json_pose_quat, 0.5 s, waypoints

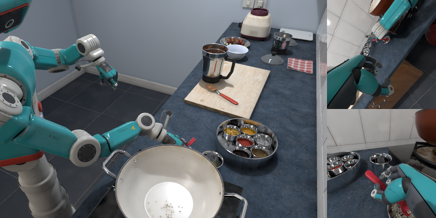R 501 -136 73, 80 10 -59, 13 -99 0, 5, tips 11 20 72, 12 39 73, 4 30 42, -7 29 37, -14 27 33. L 298 121 182, 0 -1 -100, -64 77 0, 16, tips 10 -13 72, 11 -48 73, 4 -29 49, -6 -27 43, -14 -26 39. Camera 237 -654 655, 26 76 -60, 95 -32 0
{"right": {"position": [0.501, -0.136, 0.073], "rotation": [0.027, -0.890, -0.057, -0.452], "gripper": 0.005, "thumb": [0.011, 0.020, 0.072], "index": [0.012, 0.039, 0.073], "middle": [0.004, 0.030, 0.042], "ring": [-0.007, 0.029, 0.037], "little": [-0.014, 0.027, 0.033]}, "left": {"position": [0.298, 0.121, 0.182], "rotation": [0.003, 0.339, -0.941, 0.002], "gripper": 0.016, "thumb": [0.010, -0.013, 0.072], "index": [0.011, -0.048, 0.073], "middle": [0.004, -0.029, 0.049], "ring": [-0.006, -0.027, 0.043], "little": [-0.014, -0.026, 0.039]}}

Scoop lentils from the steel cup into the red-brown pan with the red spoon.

{"right": {"position": [0.506, -0.120, 0.056], "rotation": [0.040, -0.931, -0.135, -0.336], "gripper": 0.000, "thumb": [0.012, 0.027, 0.069], "index": [0.013, 0.033, 0.070], "ring": [-0.007, 0.028, 0.037]}, "left": {"position": [0.298, 0.120, 0.182], "rotation": [0.003, 0.339, -0.941, 0.001], "thumb": [0.011, -0.013, 0.072]}}
